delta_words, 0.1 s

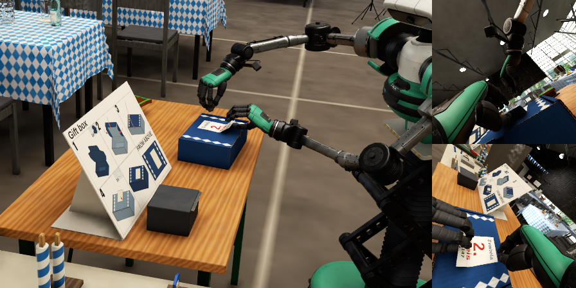R 33 681 1842, -13 98 -12, -76 -17 -63, 0, tips 15 41 124, 21 51 125, 4 50 124, -12 50 122, -28 53 110. L 108 703 1787, -84 45 30, 43 89 -12, 15, tips 15 -32 124, 21 -62 125, 4 -62 125, -12 -63 122, -27 -65 109. Base. Camera 811, 3 40 91, 100 -8 0

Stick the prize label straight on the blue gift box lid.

R left 6 down 20 near 17 tipaway 0t501503499i499497499m500500500r500500500l500500500 L right 0t501500500i500500500m500500500r500500500l500500500 B500500500
